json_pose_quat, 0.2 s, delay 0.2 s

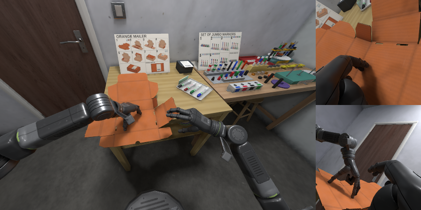R 398 -162 886, 44 71 -55, 29 46 84, 96, tips 16 -11 123, 24 106 124, 6 107 126, -10 40 66, -22 39 60. L 500 27 816, 2 -1 -100, -77 64 -2, 96, tips 15 12 123, 24 -106 124, 6 -107 126, -10 -40 67, -22 -39 60. Base. Head -12 36. Camera 156 -19 1266, 68 -17 -71, -21 -98 3
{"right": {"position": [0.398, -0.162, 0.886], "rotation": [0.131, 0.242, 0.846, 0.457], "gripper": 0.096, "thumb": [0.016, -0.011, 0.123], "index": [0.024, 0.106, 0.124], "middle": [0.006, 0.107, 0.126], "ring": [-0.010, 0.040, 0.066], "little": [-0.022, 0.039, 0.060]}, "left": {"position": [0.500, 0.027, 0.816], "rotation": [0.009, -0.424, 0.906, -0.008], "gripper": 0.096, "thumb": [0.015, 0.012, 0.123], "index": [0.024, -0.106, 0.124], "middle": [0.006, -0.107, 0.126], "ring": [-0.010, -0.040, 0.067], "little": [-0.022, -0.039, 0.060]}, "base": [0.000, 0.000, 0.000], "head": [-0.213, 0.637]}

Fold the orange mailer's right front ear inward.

{"right": {"position": [0.411, -0.127, 0.851], "rotation": [0.134, 0.255, 0.846, 0.449], "thumb": [0.016, -0.012, 0.123], "index": [0.024, 0.106, 0.125], "little": [-0.021, 0.039, 0.060]}, "left": {"position": [0.497, 0.030, 0.803], "rotation": [-0.007, -0.424, 0.905, 0.016], "gripper": 0.089, "thumb": [0.015, 0.013, 0.123], "middle": [0.006, -0.098, 0.127], "ring": [-0.010, -0.040, 0.066], "little": [-0.021, -0.039, 0.060]}, "head": [-0.211, 0.637]}
